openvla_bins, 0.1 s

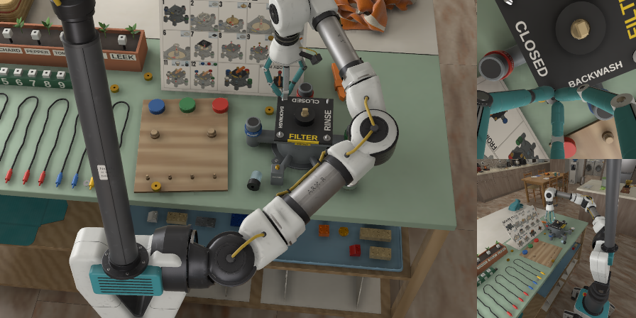R 121 -173 1656, 3 57 82, -86 43 -27, 6, tips 0 -10 199, 4 2 199, -11 8 200. Base. Camera 1411, -2 -57 -82

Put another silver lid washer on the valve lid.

128 130 129 128 128 128 0 128 128 128 128 128 128 128 128 128 128 128 128
